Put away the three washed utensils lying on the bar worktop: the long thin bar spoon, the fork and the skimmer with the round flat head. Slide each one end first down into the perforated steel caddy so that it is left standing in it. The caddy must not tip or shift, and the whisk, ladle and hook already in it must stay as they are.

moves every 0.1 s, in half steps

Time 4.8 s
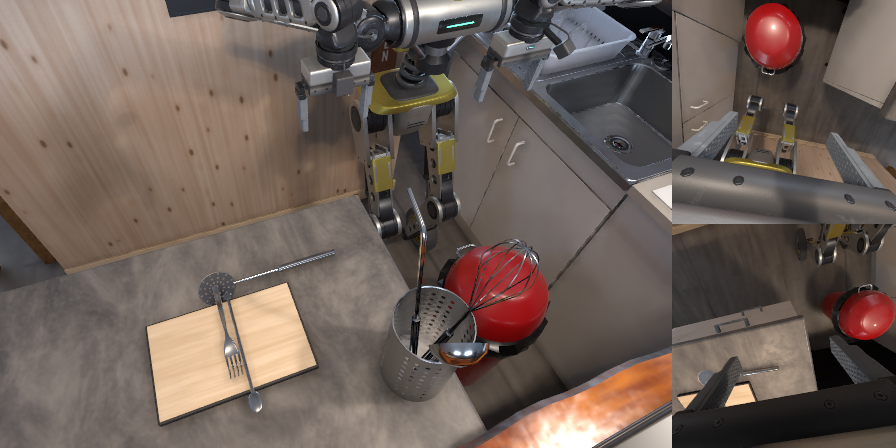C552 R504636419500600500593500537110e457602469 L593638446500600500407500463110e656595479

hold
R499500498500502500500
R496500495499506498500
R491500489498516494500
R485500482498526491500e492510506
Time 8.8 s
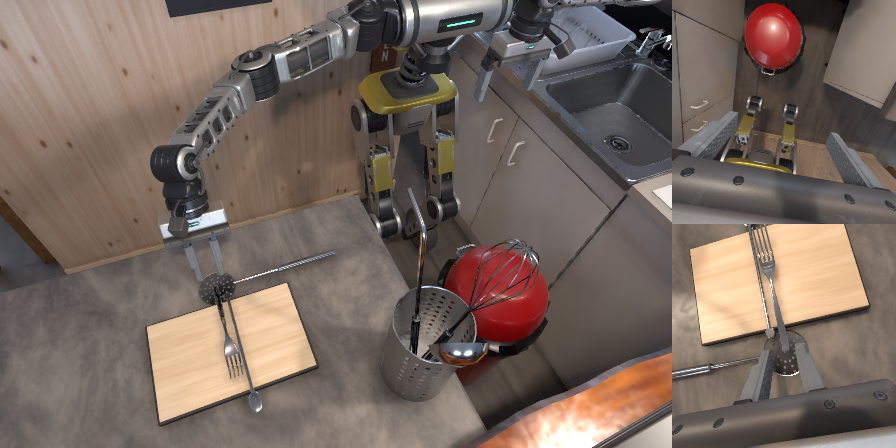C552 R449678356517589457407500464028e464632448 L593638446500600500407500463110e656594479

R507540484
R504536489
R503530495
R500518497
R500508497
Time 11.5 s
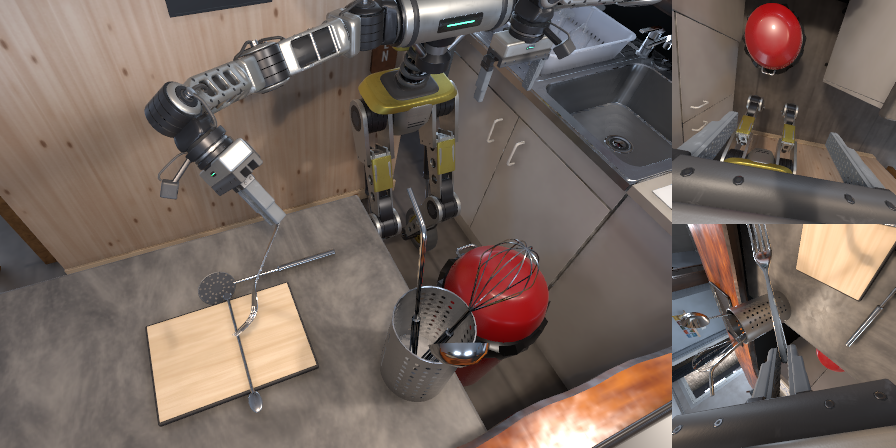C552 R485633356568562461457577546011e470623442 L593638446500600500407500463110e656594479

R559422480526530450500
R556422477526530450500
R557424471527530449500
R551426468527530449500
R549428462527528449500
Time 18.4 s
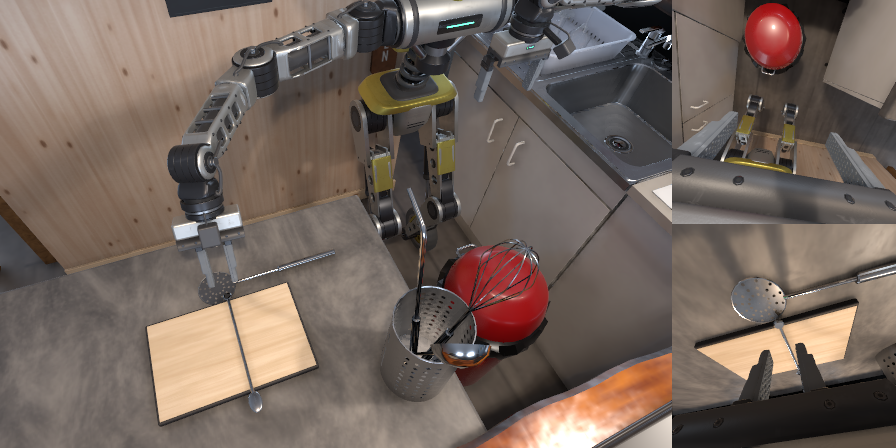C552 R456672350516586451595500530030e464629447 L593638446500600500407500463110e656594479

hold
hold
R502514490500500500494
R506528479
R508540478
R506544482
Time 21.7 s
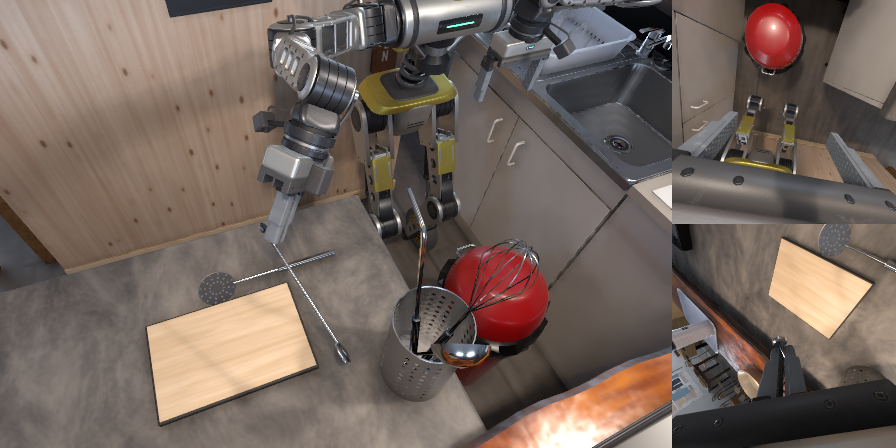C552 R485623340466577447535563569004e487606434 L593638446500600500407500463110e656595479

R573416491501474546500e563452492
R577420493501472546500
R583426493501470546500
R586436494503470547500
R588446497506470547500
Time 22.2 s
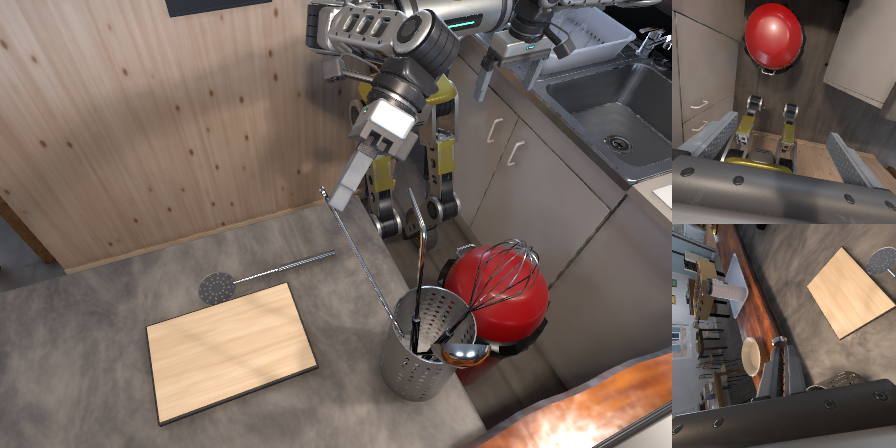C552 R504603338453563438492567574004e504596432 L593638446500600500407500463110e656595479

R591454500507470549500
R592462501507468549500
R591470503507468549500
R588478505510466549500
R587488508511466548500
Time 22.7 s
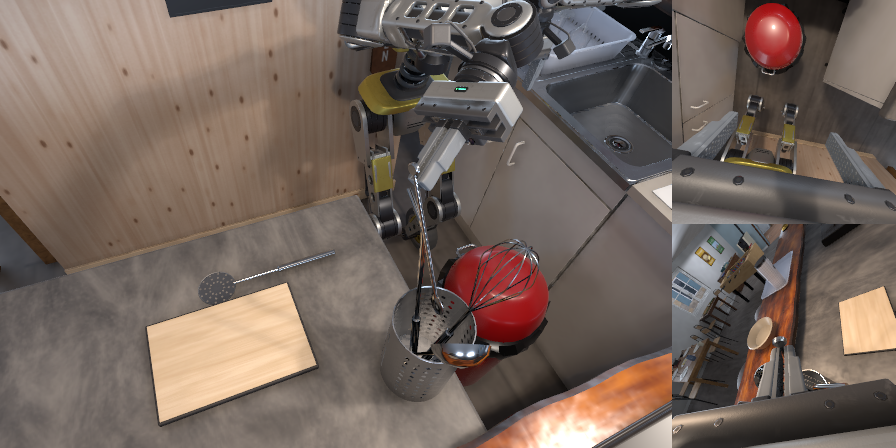C552 R531592338448543426440543567004e517592432 L593638446500600500407500463110e656595479

R575494508510470541500
R556498505508476532500
R530500501506486516500
R510500499502494506500
hold
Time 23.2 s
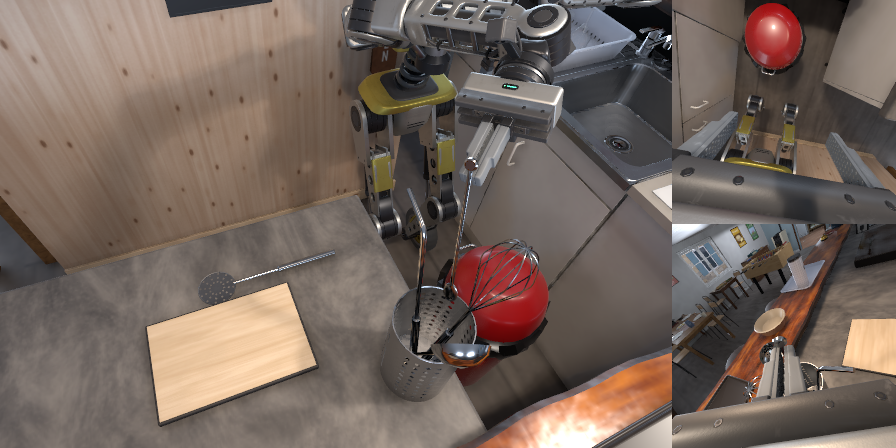C552 R543592339452536420421521557004e521591433 L593638446500600500407500463110e656595479

hold
hold
hold
R498500501
hold
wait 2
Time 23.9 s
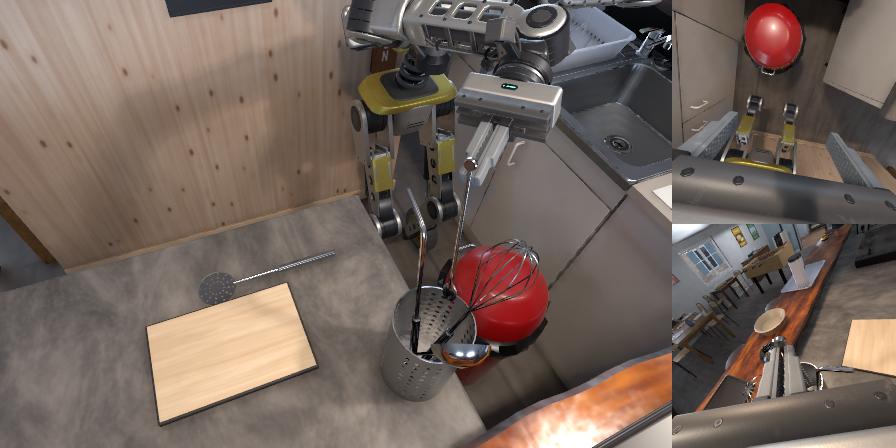C552 R543592339452536420420521557004e520591433 L593638446500600500407500463110e656595479

R500522497501500502500
R502548493504500505500
R504576486507500505500
R507592484508500506500
R507598484509500508500
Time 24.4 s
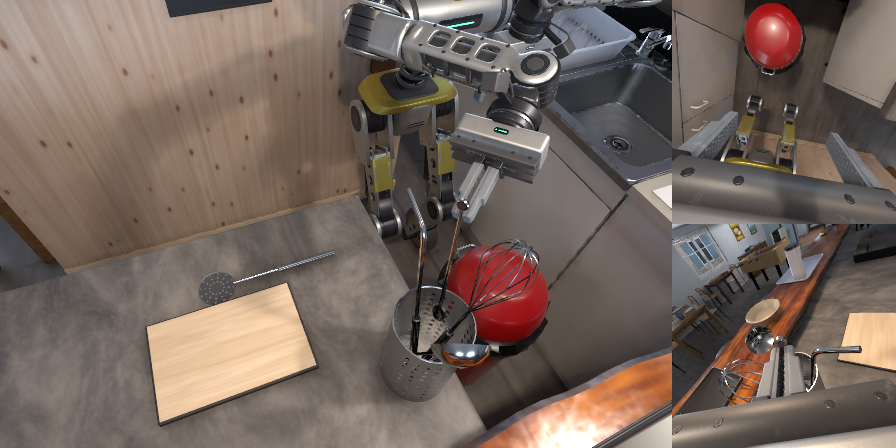C552 R544606337451538421420516558004e520596430 L593638446500600500407500463110e656595479

R507598484509500508500
R507600484509500508500
R507596484508500506500
R507580486507500505500e519530489
R505562491505500506500
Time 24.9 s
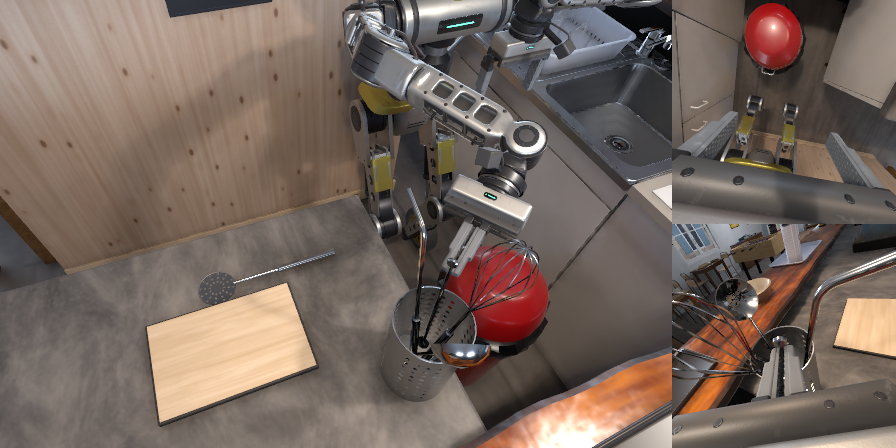C552 R546633332448541425419505559004e524607426 L593638446500600500407500463110e656594479

R505544493504500505500
R502532496
R500516497
R500506500
hold
R500500500501500502500
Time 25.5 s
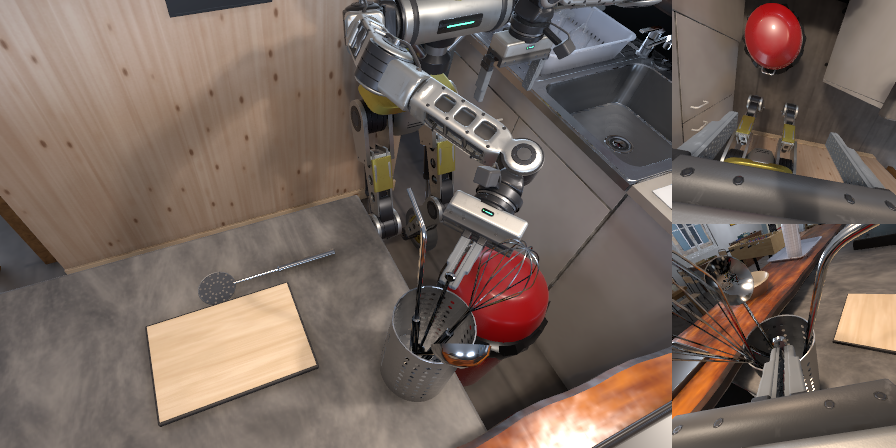C552 R546639331447541425419504559004e525610425 L593638446500600500407500463110e656594479

hold
hold
R500500500500500500514
hold
hold
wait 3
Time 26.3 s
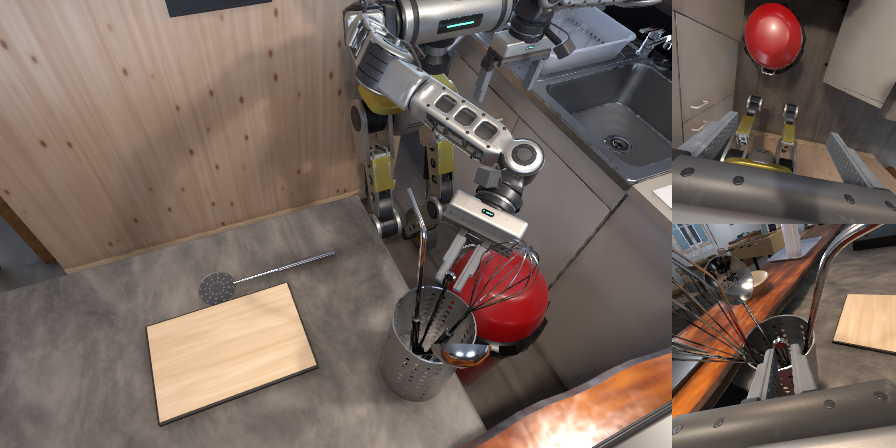C552 R546639331447541426419503559018e526610425 L593638446500600500407500463110e656594479

hold
hold
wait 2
R510486515
R520474533500500497500
R519466554506504492500
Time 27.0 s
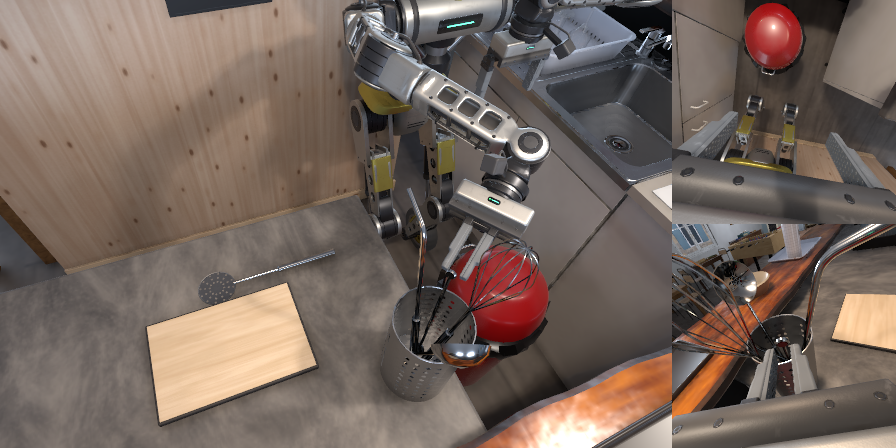C552 R549635336448542426419504559018e525608425 L593638446500600500407500463110e656594479

R505470569513508484500
R464498569521514475500
R420532564524518470503
R395552549524518470500
R390558540523516471500
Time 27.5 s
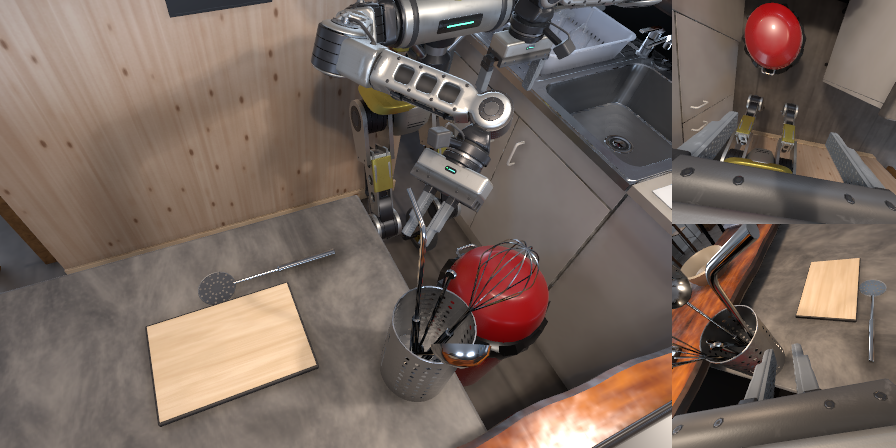C552 R533640352452566442429510570021e506604428 L593638446500600500407500463110e656594479

R388558534522514474500
R388558528521514475503
R386556522521514475500e413528533
R386554517521514475500e424524537
R387550514521514475500e436532532
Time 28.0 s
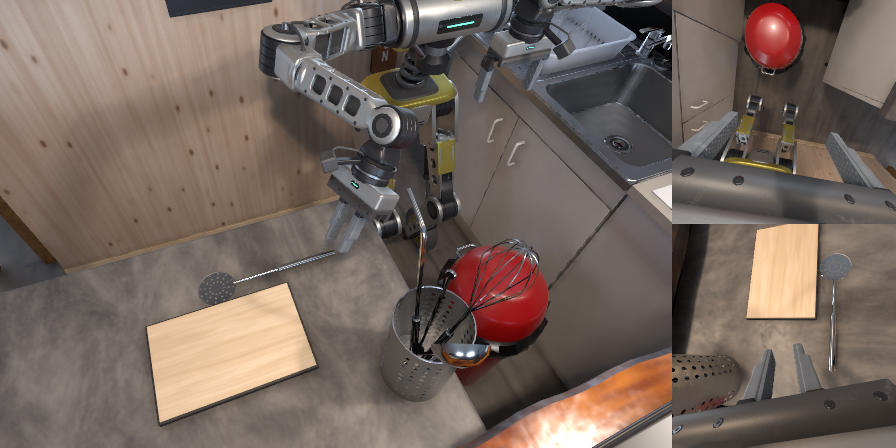C552 R503655359464585462442512580024e480611436 L593638446500600500407500463110e656595479

R387548511521514475504e448534528
R386548507521514475500e459526526
R386548504521514475500
R389548504522516474500
R394550505524516472500
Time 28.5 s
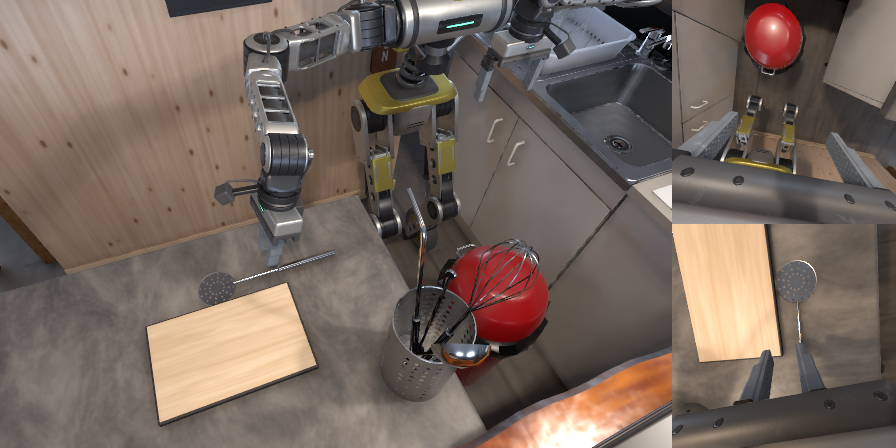C552 R475666361481596481454508589028e471619442 L593638446500600500407500463110e656595479

R417546504519514476500
R439540501515512480500
R463526502510508487500
R483512501
hold
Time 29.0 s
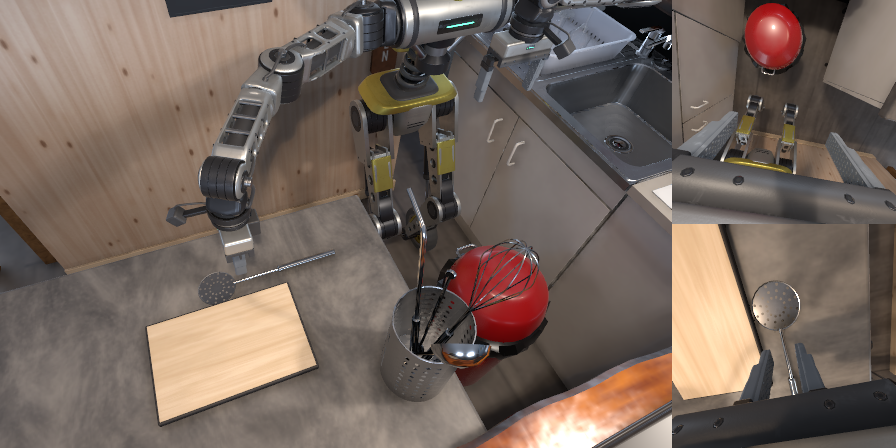C552 R461675362497600494463504593028e478623436 L593638446500600500407500463110e656595479

hold
hold
hold
R499518498502502499494
R498534494
R498546494500502500500
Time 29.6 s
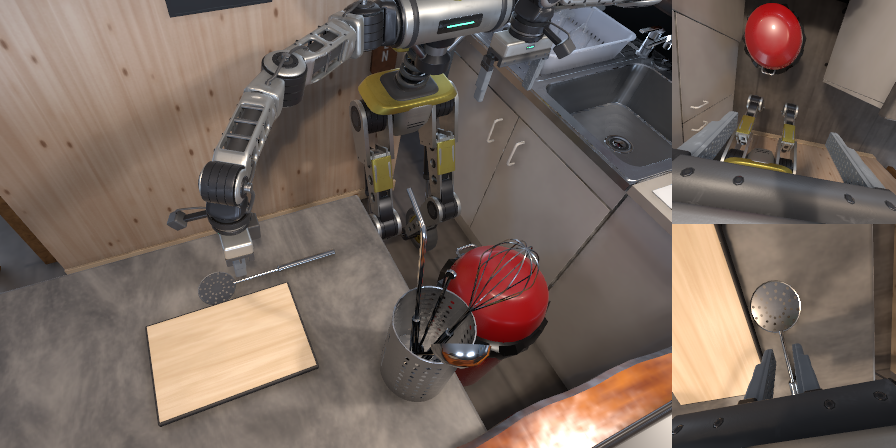C552 R461679361497600495464503593022e480625434 L593638446500600500407500463110e656595479

R499548496
R499542498500502500500
R499532498
R500520500
R500510500
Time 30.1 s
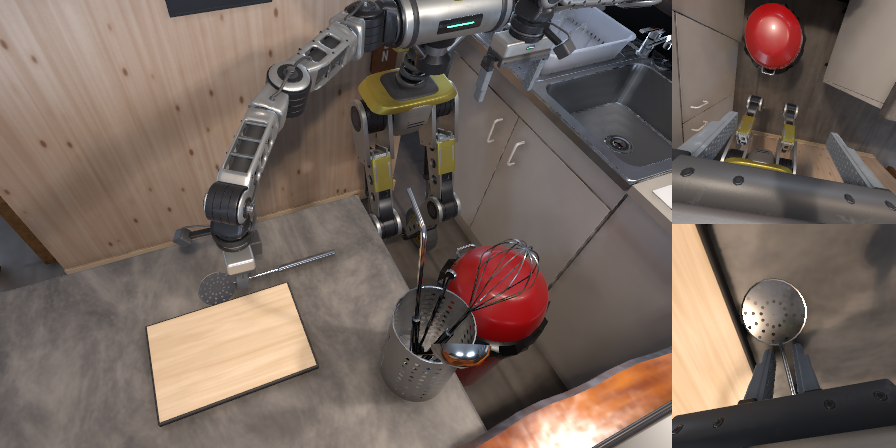C552 R460688361497600495465503594022e481629433 L593638446500600500407500463110e656595479

hold
hold
hold
R500502500500500500478
hold
hold
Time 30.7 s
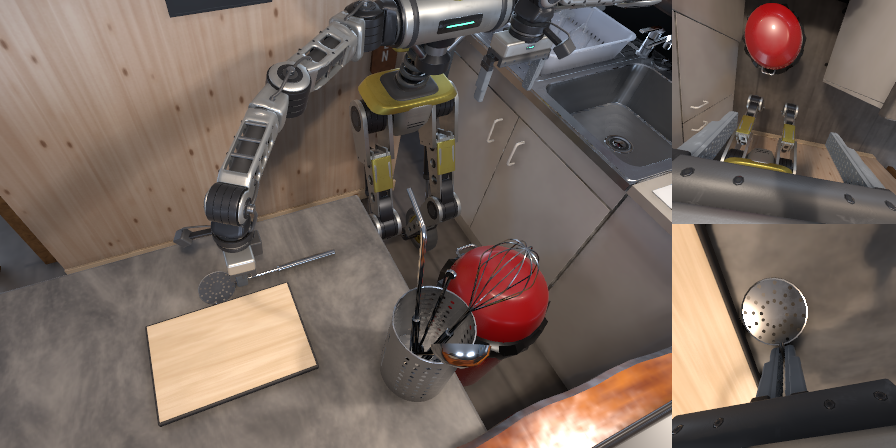C552 R461689361497600495465504594005e481629433 L593638446500600500407500463110e656595479

hold
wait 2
R499478498
R500456497498498501500
R505438491487492503500
R508430485474486506500
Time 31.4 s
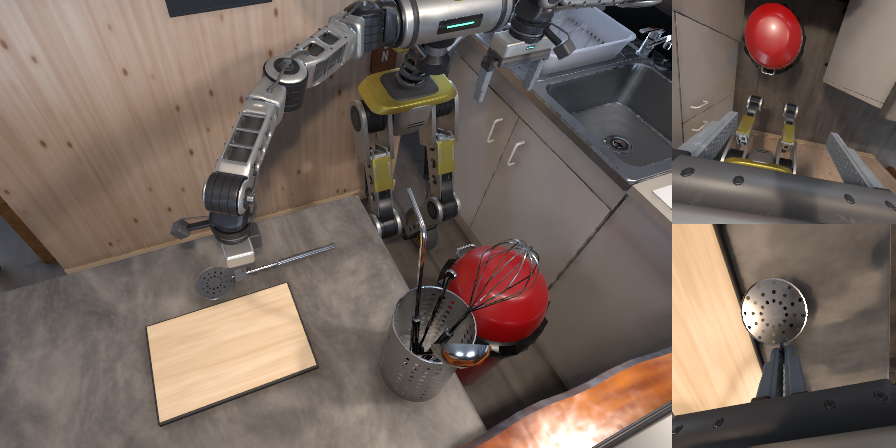C552 R461681360495599491463506593005e478625435 L593638446500600500407500463110e656595479

R513424481465480505500
R523414471460476505500
R531406462455474506500
R537402457454474507500
R540402454454474507500
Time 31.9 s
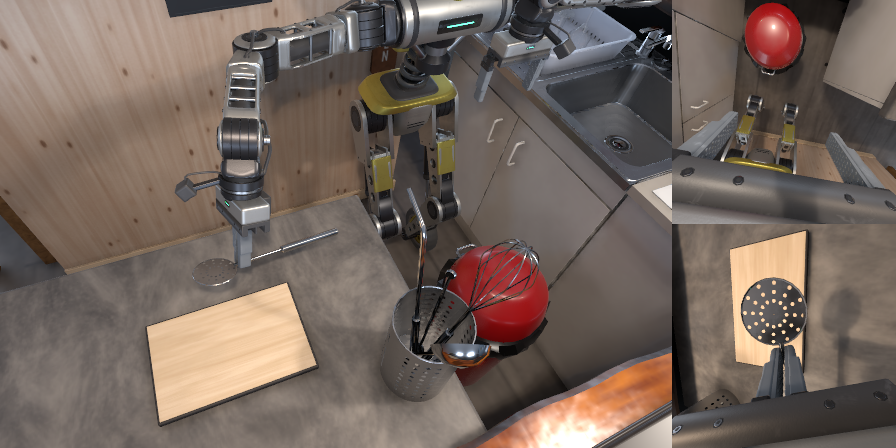C552 R466660352494591458445532577005e465621448 L593638446500600500407500463110e656595479

R544402453455472506500
R547402453457472507500e495486512
R548402452455474509500
R551402452454474507500
R553406454454474507500
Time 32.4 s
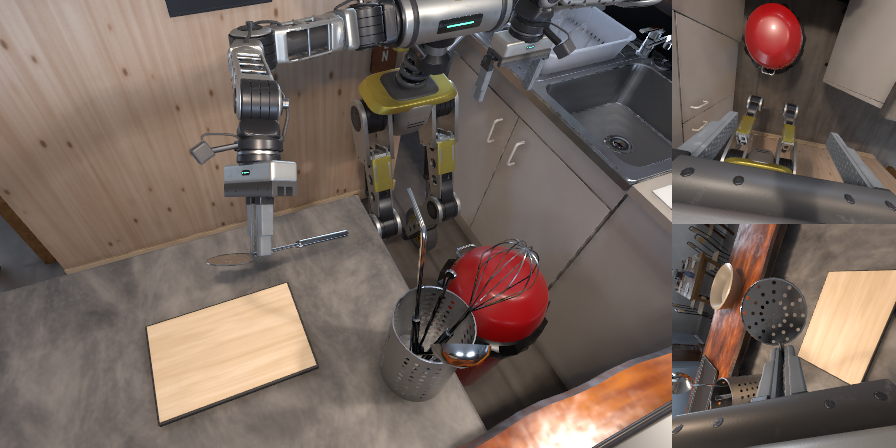C552 R479631338504562422425554538005e464618449 L593638446500600500407500463110e656594479

R555406454454472507500
R557408455454472507500
R559412456454472507500
R561416457452472508500
R565420462452472508500
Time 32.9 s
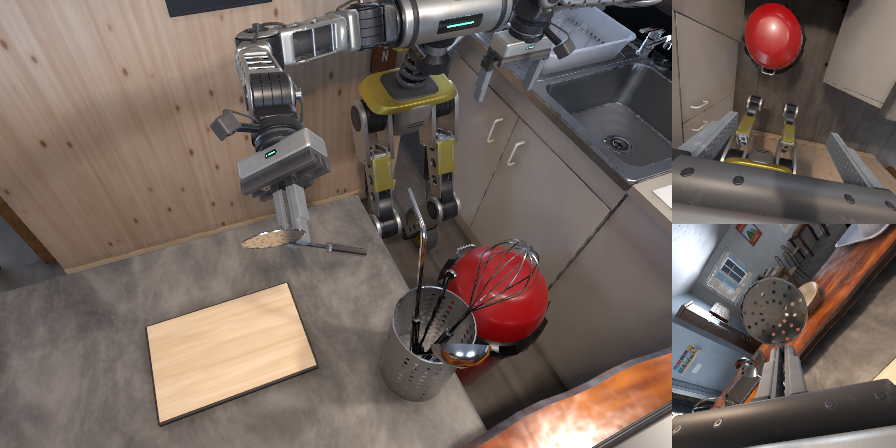C552 R495607326524526406416554493005e469617444 L593638446500600500407500463110e656594479

R566432466454472507500
R567442471455474506500
R568460475457474507500
R570474481460474508500
R567488486461474506500
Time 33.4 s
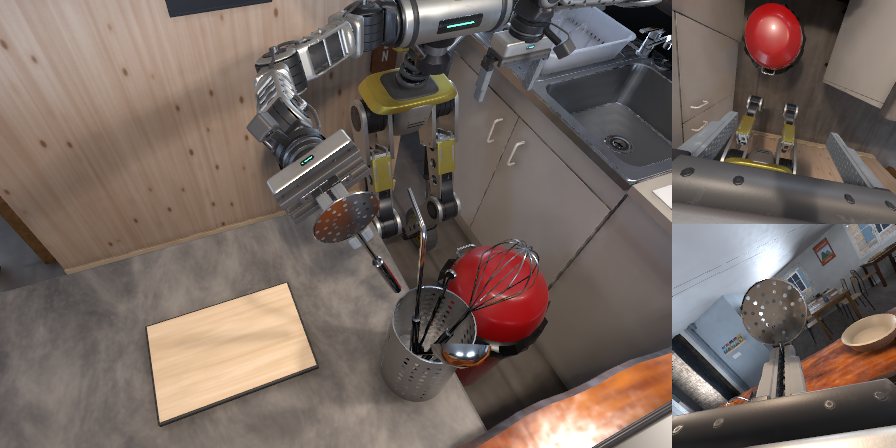C552 R513593318547491412420538454005e481623434 L593638446500600500407500463110e656594479

R562496490463476505500
R546502496473482502500
hold
R504498502496498501500
hold
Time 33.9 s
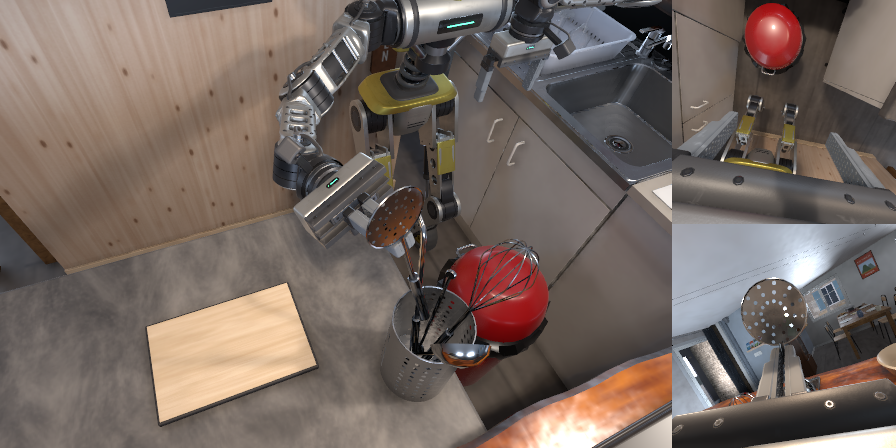C552 R523593317558476422426526438005e491629428 L593638446500600500407500463110e656594479

hold
hold
R501520504500500503500
R505546506498498507500
R509572508495498509500
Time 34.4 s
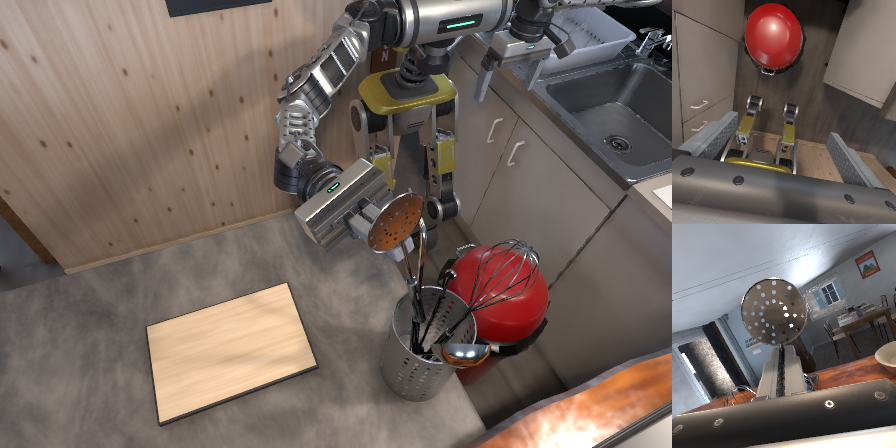C552 R523598317559477422426523437005e489632429 L593638446500600500407500463110e656594479

R513588510495498509500
R515596511496498511500
R515596511495498512500
R516596513495498512500
R516594513495496512500
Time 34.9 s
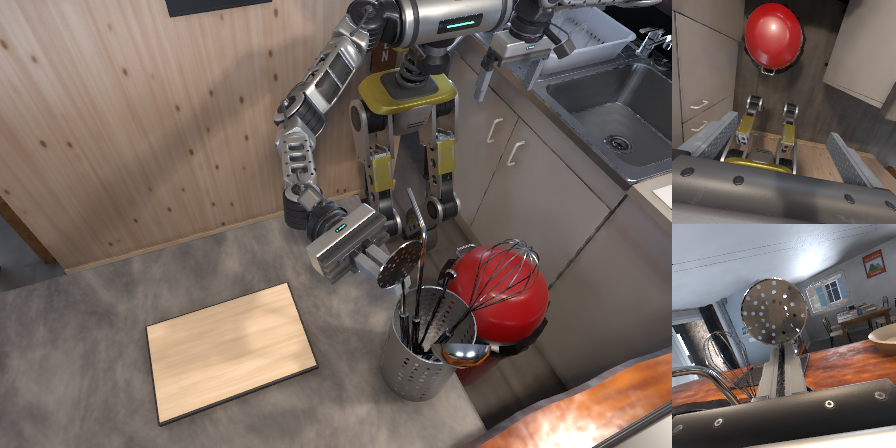C552 R527623320562480424425513435005e486648432 L593638446500600500407500463110e656594479

R513580510496498511500
R509562505498500507500
R507544505498498504500
R505532503498498504500
R504516502
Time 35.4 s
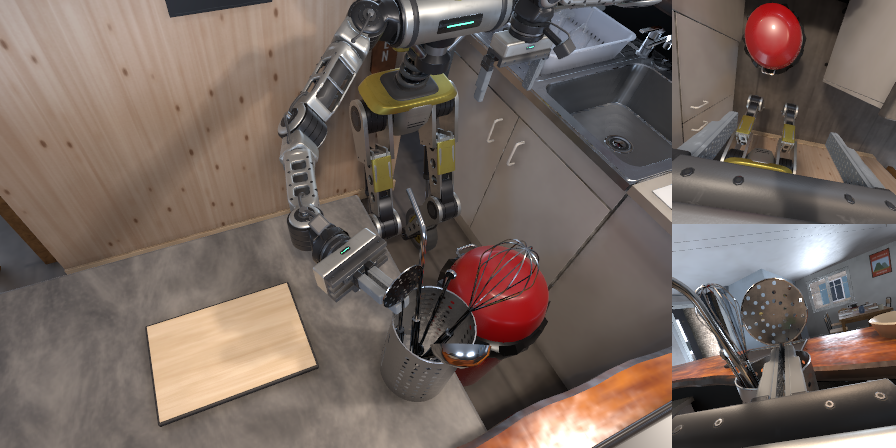C552 R529638322565482426425506434005e488655434 L593638446500600500407500463110e656594479

hold
hold
hold
R502506499502500506500
R501500502505500509500
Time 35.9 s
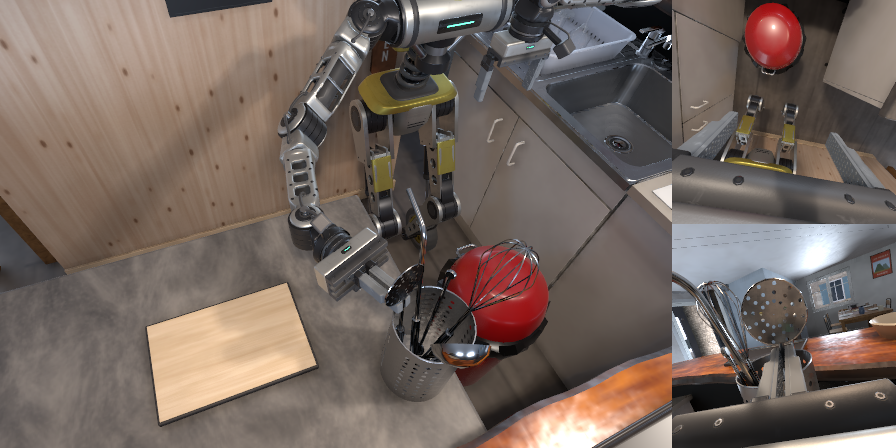C552 R530638322565484426425504434005e488655434 L593638446500600500407500463110e656594479

R498500501
R498500501
R500506500
R500508500
hold
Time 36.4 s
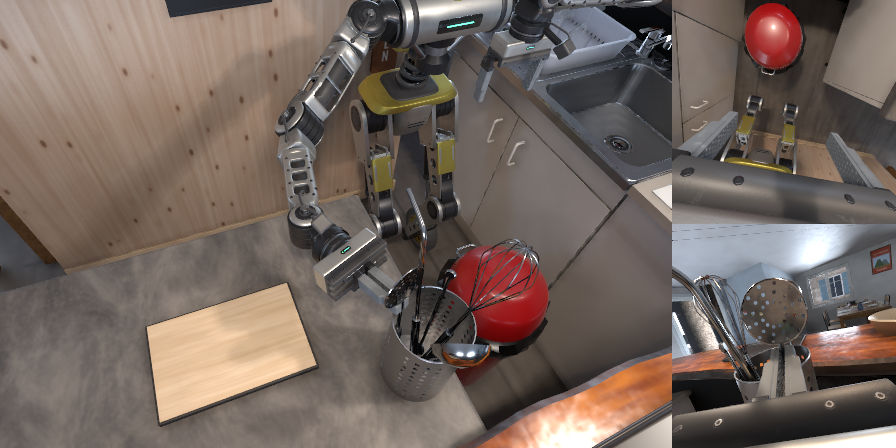C552 R529639323565486426425504434005e486654435 L593638446500600500407500463110e656594479

hold
hold
R500500500500500500513
hold
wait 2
R498500501
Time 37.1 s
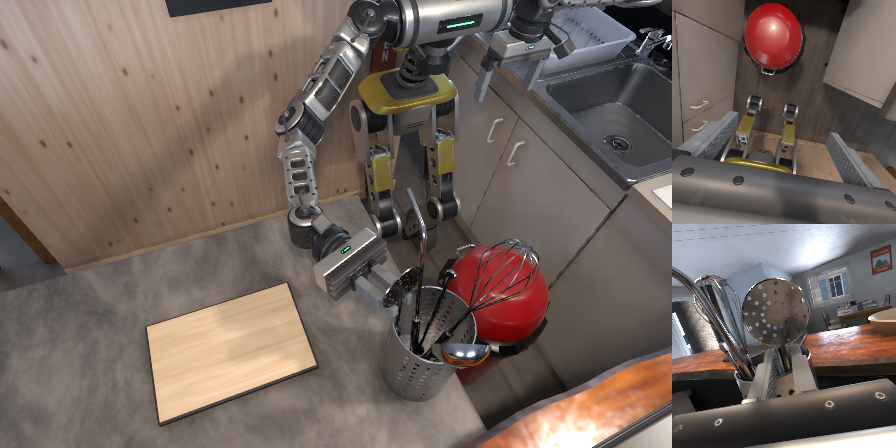C552 R529639323565485426425504434018e486655435 L593638446500600500407500463110e656594479

R490498513
R479496525
R464494538
R453492550500500500520
R443488560e425488557
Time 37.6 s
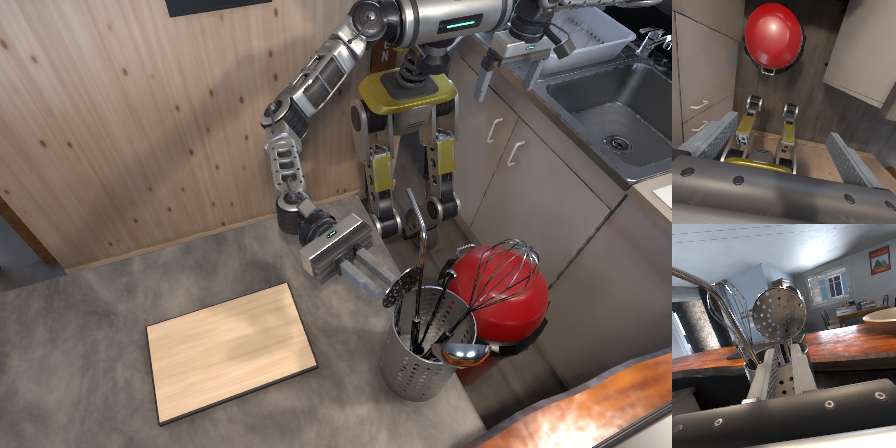C552 R524638329565486425425504434018e476655442 L593638446500600500407500463110e656594479

R442482564498500501528
R448482559
R459486547
R478492526
hold
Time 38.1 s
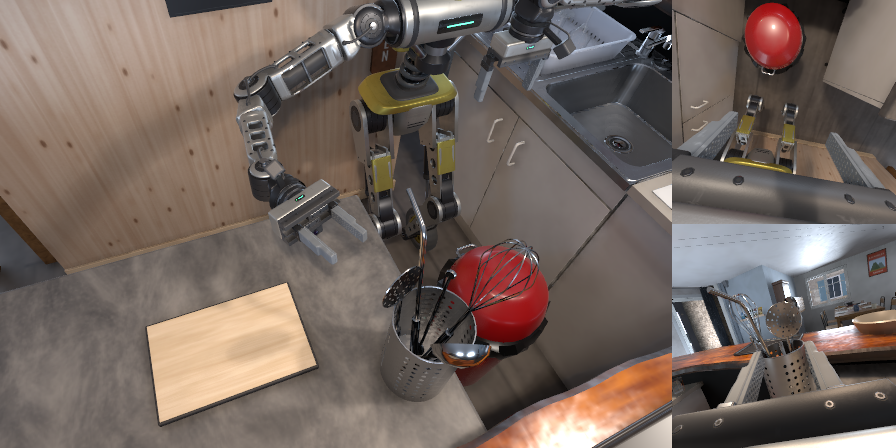C552 R511634344565486425425503434050e462651456 L593638446500600500407500463110e656594479

hold
hold
hold
hold
hold
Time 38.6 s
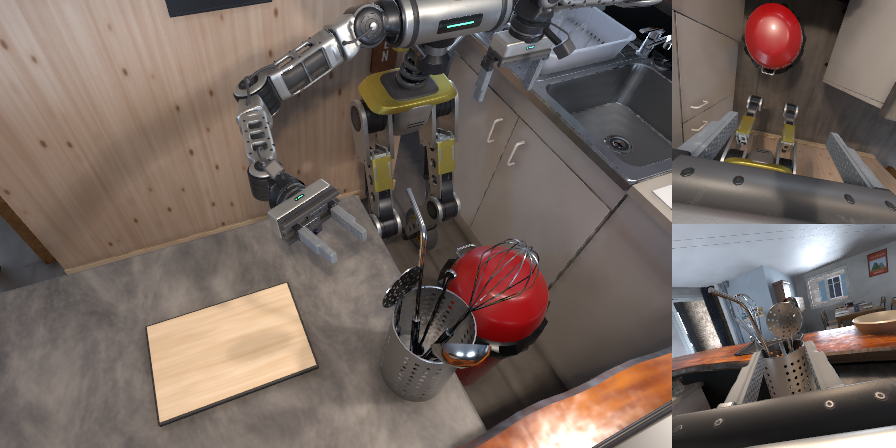C552 R511634344565486425425503434050e462651456 L593638446500600500407500463110e656594479

hold
hold
hold
hold
hold
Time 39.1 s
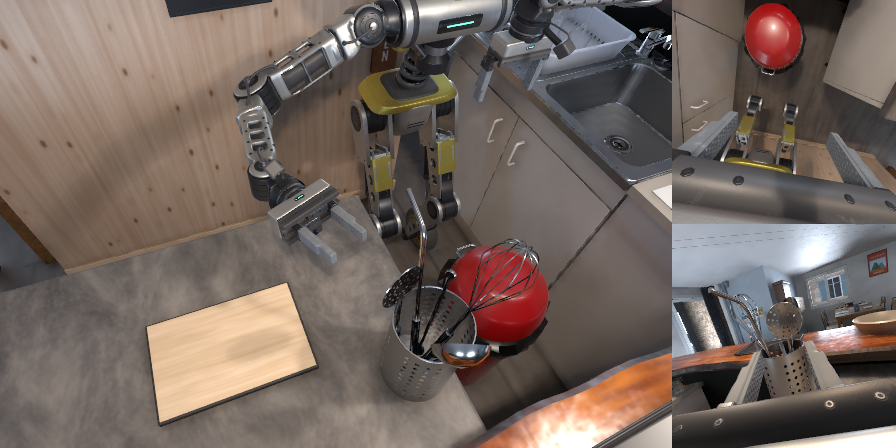C552 R511634344565486425425503434050e462651456 L593638446500600500407500463110e656594479

done
